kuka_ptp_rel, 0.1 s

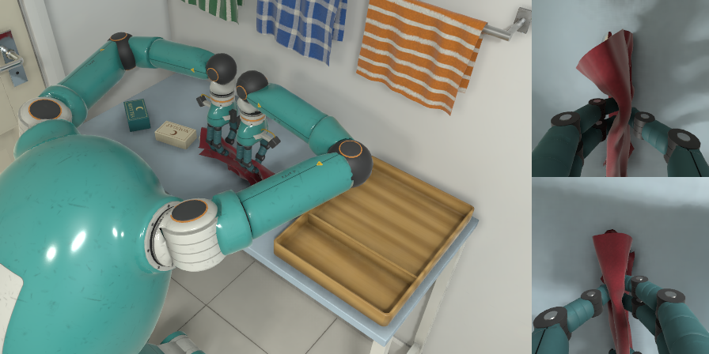R joints 119 52 -70 111 -84 94 86, 456 -51 66, 0 0 -100, -100 1 0, 0, tips 0 -16 145, 12 2 146, -12 2 146. L joints 115 51 -66 109 -84 97 83, 461 56 61, -4 -1 -100, 100 0 -4, 0, tips 0 11 145, 12 -6 147, -12 -4 147. Torso joints 308. Base. Camera -294 -730 966, 56 47 -68, 65 -76 1

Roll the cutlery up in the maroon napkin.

R: PTP_REL {A1 -0.43, A2 -0.34, A3 -0.16, A4 -1.49, A5 0.61, A6 0.21, A7 -1.15}
L: PTP_REL {A1 -0.31, A2 -0.36, A3 -0.11, A4 -1.67, A5 0.48, A6 0.12, A7 -1.32}
